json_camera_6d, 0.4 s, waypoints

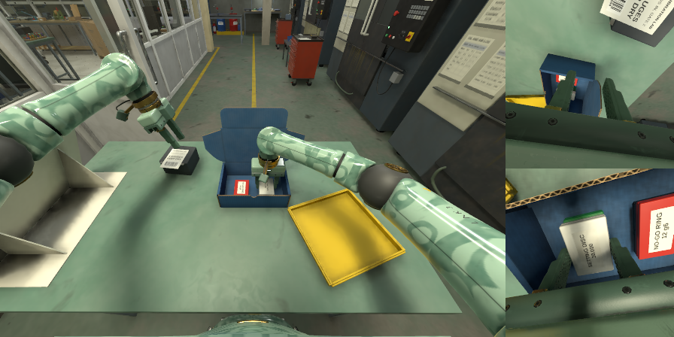R 52 62 643, 0 70 72, -100 0 1, 55. L -248 -94 559, 32 66 68, 1 -72 69, 40. Base. Head 0 46. Camera 550, 0 -69 -72
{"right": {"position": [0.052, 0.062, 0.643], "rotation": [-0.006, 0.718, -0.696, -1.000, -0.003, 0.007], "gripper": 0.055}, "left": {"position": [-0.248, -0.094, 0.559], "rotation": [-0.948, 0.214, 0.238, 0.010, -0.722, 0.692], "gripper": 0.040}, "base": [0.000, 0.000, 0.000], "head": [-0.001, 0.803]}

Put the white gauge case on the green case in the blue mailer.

{"right": {"position": [0.053, 0.070, 0.651], "rotation": [-0.009, 0.719, -0.695, -1.000, -0.004, 0.008], "gripper": 0.067}, "left": {"position": [-0.249, -0.094, 0.559], "rotation": [-0.947, 0.214, 0.238, 0.010, -0.722, 0.692], "gripper": 0.040}, "base": [0.000, 0.001, -0.001], "head": [0.001, 0.803]}
